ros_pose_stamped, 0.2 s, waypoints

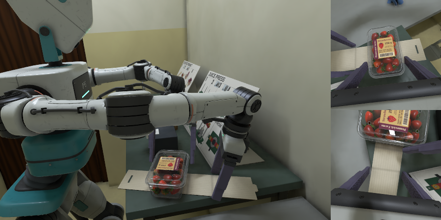R 542 -248 15, -25 8 -97, 30 95 0, 108. L 422 -160 52, -15 -50 -85, -95 30 0, 122. Base. Camera 356 -748 424, 9 94 -32, 99 -12 -6
right_pose: {position: {x: 0.5416, y: -0.2481, z: 0.0145}, orientation: {x: -0.150, y: -0.980, z: -0.020, w: 0.129}}
right_gripper: {position: 0.1077}
left_pose: {position: {x: 0.4225, y: -0.1599, z: 0.0521}, orientation: {x: 0.569, y: -0.777, z: 0.162, w: 0.217}}
left_gripper: {position: 0.1221}
base: {forward: 0.0000, left: 0.0000, turn_left: 0.000}

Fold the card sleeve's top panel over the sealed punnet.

right_pose: {position: {x: 0.5414, y: -0.2478, z: 0.0127}, orientation: {x: -0.151, y: -0.980, z: -0.021, w: 0.128}}
right_gripper: {position: 0.0938}
left_pose: {position: {x: 0.4263, y: -0.1498, z: 0.0531}, orientation: {x: 0.556, y: -0.759, z: 0.200, w: 0.272}}
